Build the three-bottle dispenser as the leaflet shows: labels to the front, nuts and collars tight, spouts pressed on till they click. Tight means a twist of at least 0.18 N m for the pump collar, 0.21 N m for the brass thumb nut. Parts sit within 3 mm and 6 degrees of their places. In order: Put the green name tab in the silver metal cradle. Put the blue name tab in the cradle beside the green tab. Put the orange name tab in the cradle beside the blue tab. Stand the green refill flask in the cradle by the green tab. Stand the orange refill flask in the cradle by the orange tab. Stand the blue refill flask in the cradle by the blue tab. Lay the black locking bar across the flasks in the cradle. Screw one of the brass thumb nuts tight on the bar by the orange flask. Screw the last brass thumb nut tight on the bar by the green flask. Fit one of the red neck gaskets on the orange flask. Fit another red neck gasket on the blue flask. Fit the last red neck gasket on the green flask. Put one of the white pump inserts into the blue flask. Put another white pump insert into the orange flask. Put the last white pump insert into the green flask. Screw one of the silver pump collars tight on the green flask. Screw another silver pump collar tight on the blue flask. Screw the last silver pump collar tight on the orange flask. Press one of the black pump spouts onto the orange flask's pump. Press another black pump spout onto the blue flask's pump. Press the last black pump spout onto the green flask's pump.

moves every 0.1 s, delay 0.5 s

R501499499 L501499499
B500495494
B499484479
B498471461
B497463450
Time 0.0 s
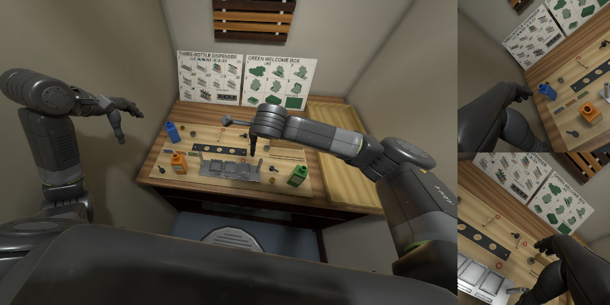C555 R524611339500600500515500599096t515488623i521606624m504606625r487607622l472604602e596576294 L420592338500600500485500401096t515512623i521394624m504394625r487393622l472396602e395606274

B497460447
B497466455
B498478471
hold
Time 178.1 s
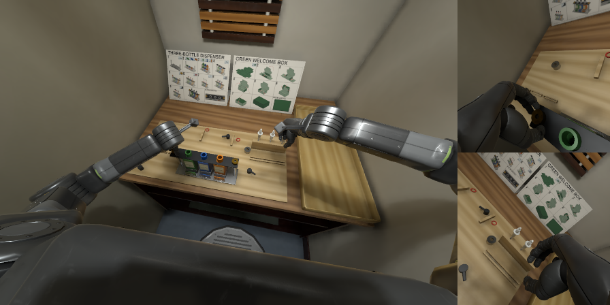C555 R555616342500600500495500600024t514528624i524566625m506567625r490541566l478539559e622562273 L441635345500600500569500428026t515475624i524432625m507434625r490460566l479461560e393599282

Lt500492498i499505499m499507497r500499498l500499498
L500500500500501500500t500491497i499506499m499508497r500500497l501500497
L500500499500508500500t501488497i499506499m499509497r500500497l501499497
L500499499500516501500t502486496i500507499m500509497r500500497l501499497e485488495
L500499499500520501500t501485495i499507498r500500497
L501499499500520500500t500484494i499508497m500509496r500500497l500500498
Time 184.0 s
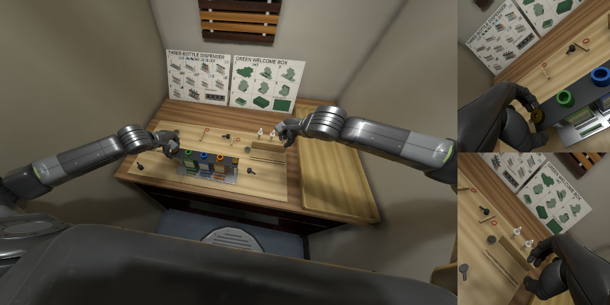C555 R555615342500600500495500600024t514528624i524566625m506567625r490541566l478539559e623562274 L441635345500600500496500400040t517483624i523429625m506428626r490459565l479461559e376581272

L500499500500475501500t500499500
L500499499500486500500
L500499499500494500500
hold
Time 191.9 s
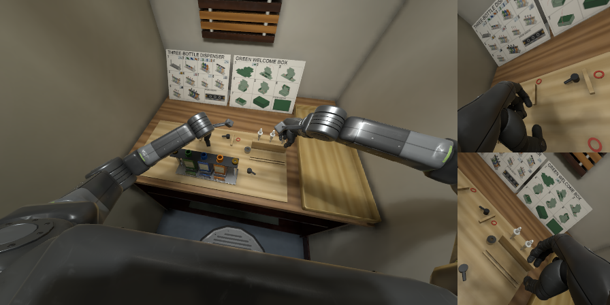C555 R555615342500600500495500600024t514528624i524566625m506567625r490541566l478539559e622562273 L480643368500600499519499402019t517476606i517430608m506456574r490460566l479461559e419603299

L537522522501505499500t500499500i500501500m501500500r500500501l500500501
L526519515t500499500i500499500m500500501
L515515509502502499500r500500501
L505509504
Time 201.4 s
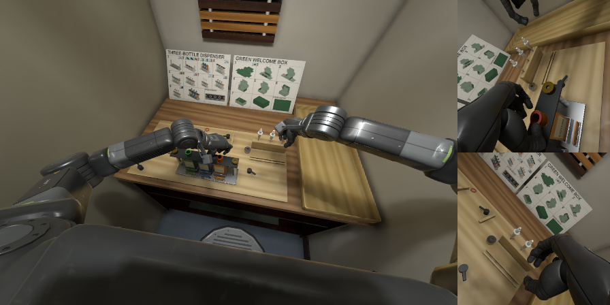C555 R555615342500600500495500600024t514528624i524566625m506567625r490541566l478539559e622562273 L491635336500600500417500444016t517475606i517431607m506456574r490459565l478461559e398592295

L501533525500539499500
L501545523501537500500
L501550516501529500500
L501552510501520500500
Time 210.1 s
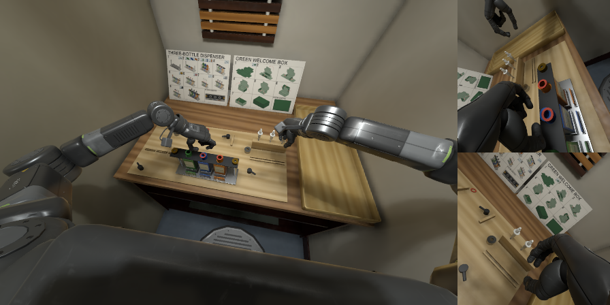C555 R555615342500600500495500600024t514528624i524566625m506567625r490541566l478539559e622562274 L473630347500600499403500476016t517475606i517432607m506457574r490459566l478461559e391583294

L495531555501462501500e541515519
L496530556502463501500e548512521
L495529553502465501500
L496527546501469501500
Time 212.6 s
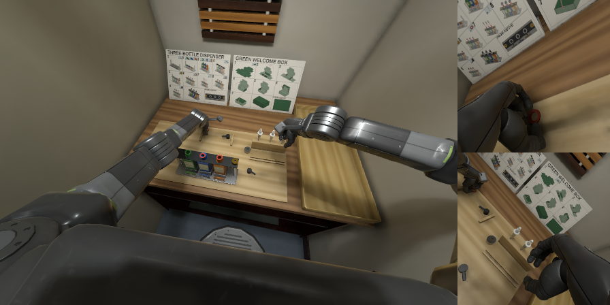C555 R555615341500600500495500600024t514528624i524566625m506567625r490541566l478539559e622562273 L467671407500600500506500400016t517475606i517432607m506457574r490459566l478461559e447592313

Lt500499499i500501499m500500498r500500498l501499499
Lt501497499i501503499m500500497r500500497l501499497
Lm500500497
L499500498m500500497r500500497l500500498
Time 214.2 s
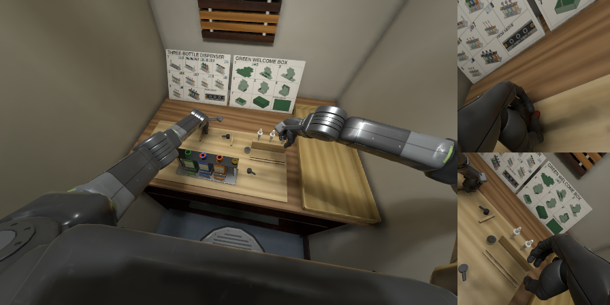C555 R555615341500600500495500600024t514528624i524566625m506567625r490541566l478539559e622562273 L467670407500600500506500400005t518468605i518440607m506456566r490458558l478459553e445593313

L493469458499514500500
L492467450499517499500e442494476
L492465446499519499500e443487475
L491464443499519500500e447483475
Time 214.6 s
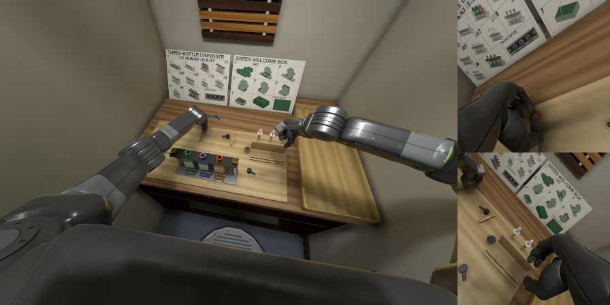C555 R555615341500600500494500600024t514528624i524566625m506567625r490541566l478539559e622562273 L466662403500600500501500400004t517468606i519441607m506456566r490458558l478459553e429596309

L491463442499520500500e450479474
L492464444499520499500
L492465443499520499500t500497499i501504498
L492472445499519500500
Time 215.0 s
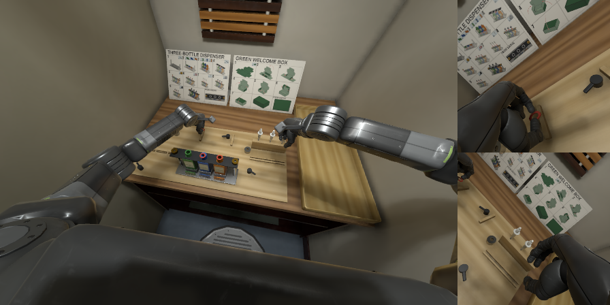C555 R555615342500600500494500600024t514528624i524566625m506567625r490541566l478539559e622562273 L463650386500600501481501402004t517467606i518441608m506456566r490458558l478459553e406595299

L492480446499518500500
L494492456499515499500
L496506472499510499500
L498513487499505500500
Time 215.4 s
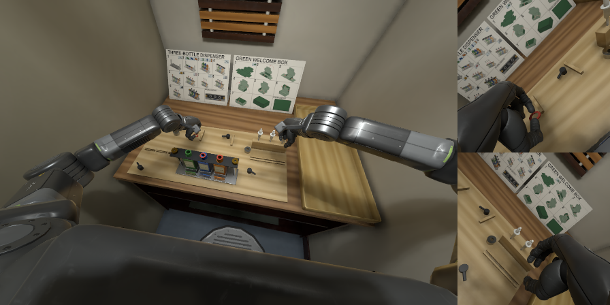C555 R555615342500600500495500600024t514528624i524566625m506567625r490541566l478539559e623562273 L460635363500600501455501411004t517467606i518441608m506456566r490458558l478459553e387585288

L500509496499502500500
hold
hold
hold
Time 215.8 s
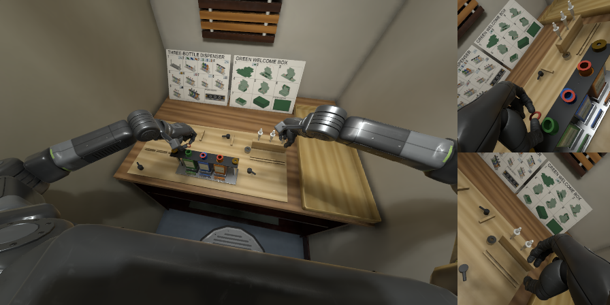C555 R555615342500600500495500600024t514528624i524566625m506567625r490541566l478539559e623562274 L457629344500600501436501423003t517467606i519441608m506456566r490458558l478459553e377577279

L500500502
L500501504t501494497i501506497
L501503503t501491496i501509496m500500499l500500499
L500503501i501509495m500500498r500499499l500499499
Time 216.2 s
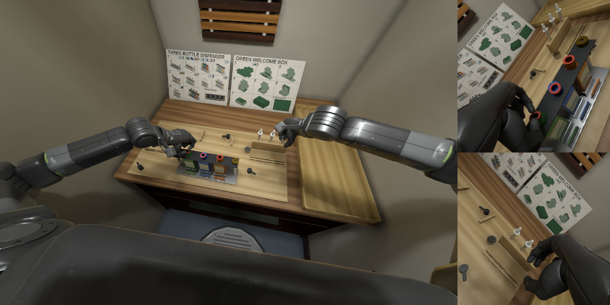C555 R555615342500600500495500600024t514528624i524566625m506567625r490541566l478539559e623562273 L457632342500600500434500425003t517467606i519441608m506456566r490458558l478459553e377577278

L500502499t501490496r500499498l500499498
L500501499t500492497i501506497l500500499
Lt500497498i500502499m500500501r500501500l500501500
Lt500501499i500499500r500501501l500501501
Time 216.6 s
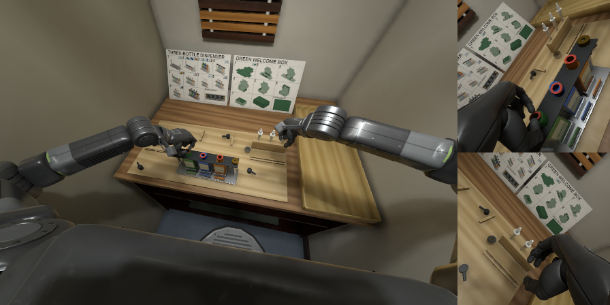C555 R555615342500600500495500600024t514528624i524566625m506567625r490541566l478539559e623562273 L457633343500600500434500425003t518466606i518442607m506456566r490458558l478459553e378578279

Lt500502499i500498500
Lt500503501i500497500r500500501
Lt500505500i499494500m500500502r500500502l501500502
Lt499508500i498490501m500501505l501500503
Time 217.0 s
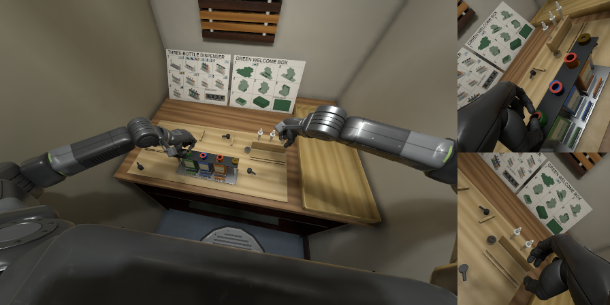C555 R555615342500600500495500600024t514528624i524566625m506567625r490541566l478539559e623562273 L457634343500600500434500425002t518466607i519443607m506456564r490457557l478459551e378578279

L500500499t499510501m500500506r500503504l501501503
Lt499505500m500500506r500503504l500500502
Lt501500500i500499500m500500504l500500502
Lt500498500r500500502l500500502
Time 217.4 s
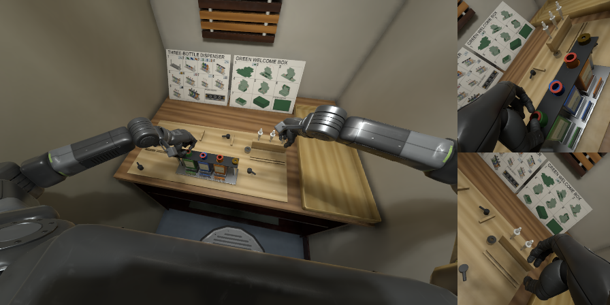C555 R555615342500600500495500600024t514528624i524566625m506567625r490541566l478539559e623562273 L457634343500600500434500425007t518469606i518439607m506456565r490458558l478460553e378578279

Lt500498500m500500501r500500502
Ll500500502
Lm500500501r500499502
hold
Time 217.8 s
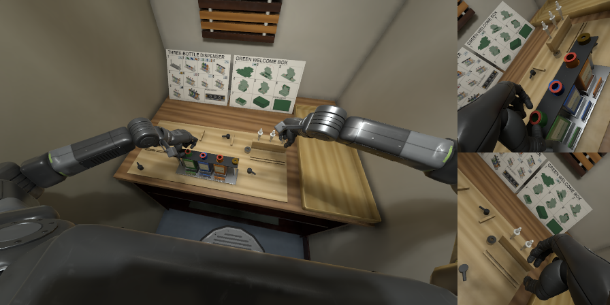C555 R555615342500600500495500600024t514528624i524566625m506567625r490541566l478539559e623562273 L457634343500600500434500425017t517476606i517432608m506456573r490461563l478460556e378579278

Ll501501501
hold
L500498498
L500494498
L500487499
L500481499
L500479499
L500483499
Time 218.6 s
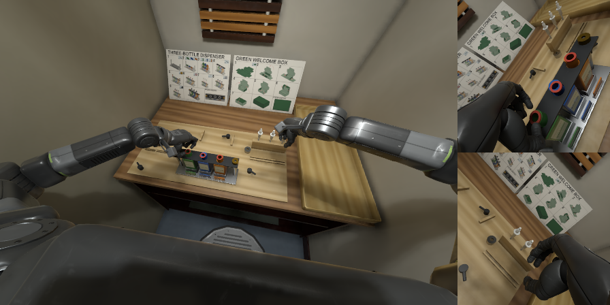C555 R555615342500600500495500600024t514528624i524566625m506567625r490541566l478539559e623562273 L457634343500600500434500425016t517474606i517432608m506456574r490460566l479461559e378578278

hold
hold
hold
hold
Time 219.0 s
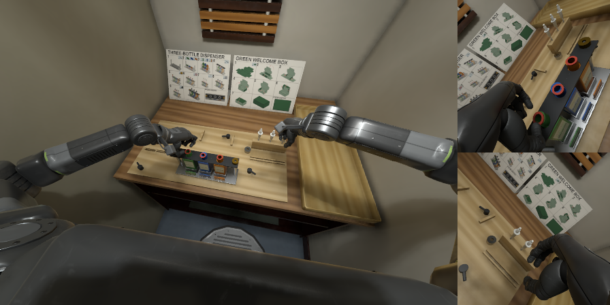C555 R555615342500600500495500600024t514528624i524566625m506567625r490541566l478539559e623562273 L456629342500600500434500425016t517474606i517432608m506456574r490460566l479461559e377576279

hold
L501499499
hold
L501499500
L501499500
hold
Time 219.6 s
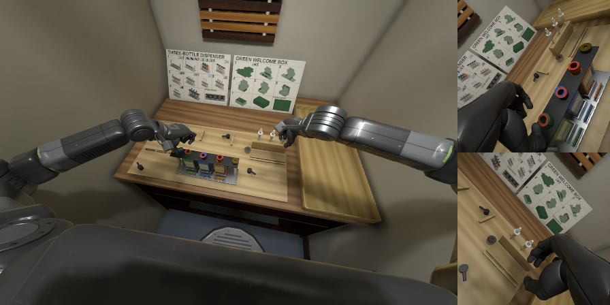C555 R555615342500600500495500600024t514528624i524566625m506567625r490541566l478539559e623562273 L457626342500600500434500425016t517474606i517432608m506456574r490460566l479461559e377575279

hold
Lt500501501i500499502
Lt501506508i500491510m499499511
Lt501519517i501477517m498486535
Lt500530515i505469513m499463546
Lt500529507i505475504m501443536
Lt498519500i505487499m502459516
Lt498508499m501474502
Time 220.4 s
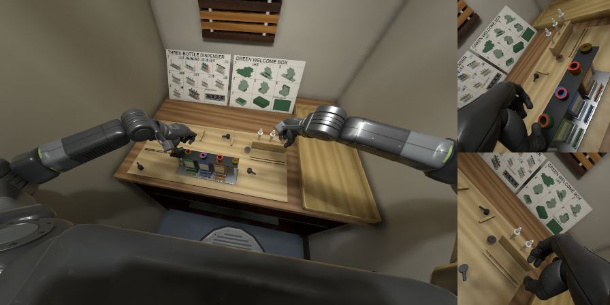C555 R555615342500600500495500600024t514528624i524566625m506567625r490541566l478539559e623562273 L457626343500600500434500425017t517475607i517431610m506456575r490460566l479461559e377576279

Lt498503499m500489499
Lt499501500i501500500m500493499
hold
hold
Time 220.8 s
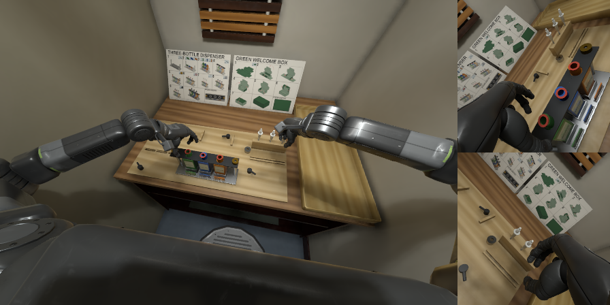C555 R555615342500600500495500600024t514528624i524566625m506567625r490541566l478539559e623562273 L457626343500600500434500425088t518507624i521397625m506411626r490460566l479461559e377576279

R500501508500499500500 L497494504500499500500t500495501i500503501m500501500
R500503519500497500500 L493491512500498500500t500489501i500511501m500507500
R499508535500495500500 L485497527500496500500t500488501i500516501m500512500
R499512547500494500500 L478507539500494500500t500487500i500513500m500512500
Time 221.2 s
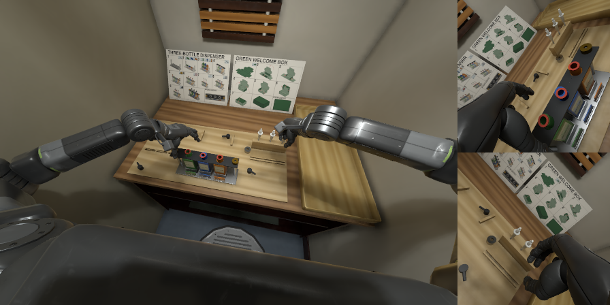C555 R555615342500600500495500600024t514528624i524566625m506567625r490541566l478539559e623562273 L457626343500600500434500425096t515512623i524394624m506394625r490460566l479461559e377576279

R499516553500494500500 L472514548500492500500t500487500i500511500m500512500
R499516550501494500500 L470518551500491500500t500487500i500512500m500512500
R500516537501495501500 L469521552501491500500t500493500i500505500m500512500e515509517
R500514522501497501500 L470520552501491500500t500495500i500505500m500505500
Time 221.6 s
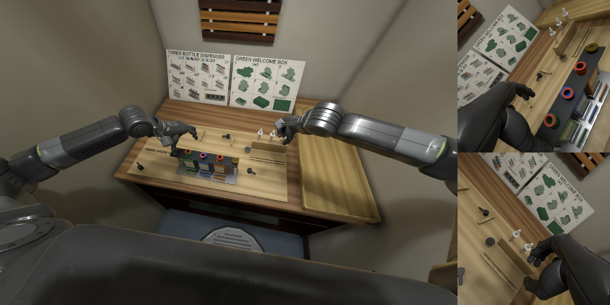C555 R555617350501600500491500600024t514528624i524566625m506567625r490541566l478539559e620562277 L454625348500600500436500423084t515502624i524406625m506401625r490460566l479461559e377575280

R501509509 L469520552501491501500t500497500m500505500
L471520550501491501500t500497500m500501500
L473520547501492501500t500499500m500502500
L475520542501492501500t500497500i500502500m500502500
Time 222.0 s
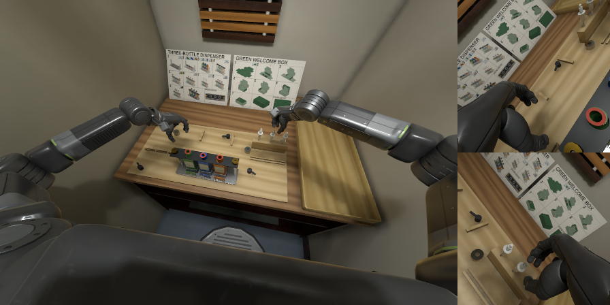C555 R554624369500600499482501598024t514528624i524566625m506567625r490541566l478539559e611565286 L442632368501600499446500416055t515488624i524419625m506417625r490460566l479461559e383579285

R501499499 L482518530501494501500t499500500i500501500
L490515518i500499500m500501500
L496508508t500501500i500499500
hold
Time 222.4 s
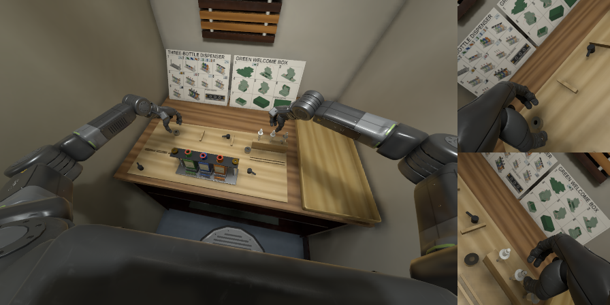C555 R554626372500600500481500598024t514528624i524566625m506567625r490541566l478539559e609566287 L429641390501600499456499410049t515485624i524422625m506420625r490460566l479461559e393584296

L500498499501499500500
hold
hold
R501507499
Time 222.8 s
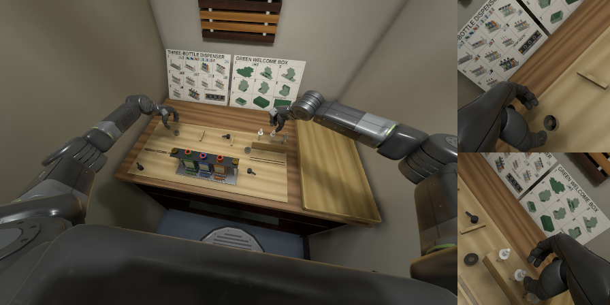C555 R554626371500600500482500598024t514528624i524566625m506567625r490541566l478539559e609566287 L424648399500600499461499408048t515484624i524422625m506422625r490460566l479461559e402586302

R501514499500499500500
R501518499
R501517500
R501513499
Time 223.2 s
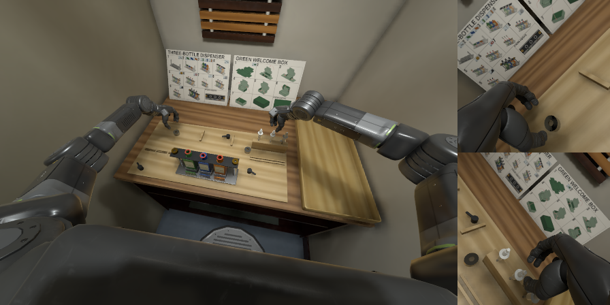C555 R554626371500600500482500598024t514528624i524566625m506567625r490541566l478539559e609566287 L424648399501600500462500408048t515484624i524422625m506422625r490460566l479461559e402586302

R500508499t501501500i500498500m500497500
R500504499t501503500i500496500m500495500
Ri500496500m500495500
R501500499t500503501i500496500m500495500
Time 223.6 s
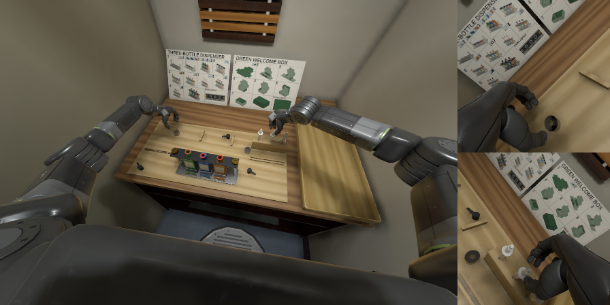C555 R554633372500600500481500598024t514528624i524566625m506567625r490541566l478539559e608570287 L424648399500600500462500408048t515484624i524422625m506422625r490460566l479461559e402586302

Rt500503501i500496500m500495500
Rt500503500i500496500m500495500
Rt500505500i500495500m500495500
Rt500505500i500495500m500495500
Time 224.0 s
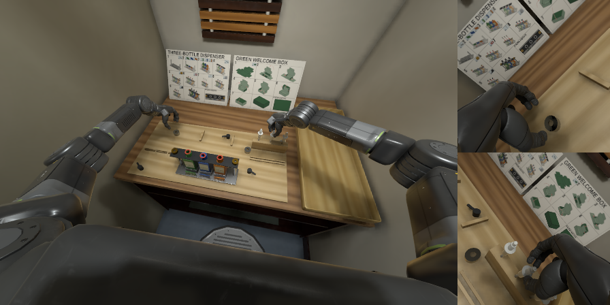C555 R554636372500600500481500598018t515530624i524563625m506562625r490541566l478539559e607571287 L424648399500600500462500408048t515484624i524422625m506422625r490460566l479461559e402586302

Rt500505500i500495500m500495500
Rt500502500i500499500m500499500
Rt500507498i499498499m500498498l501501499
Rt501513496i498495498m500495497r500500497l501501498
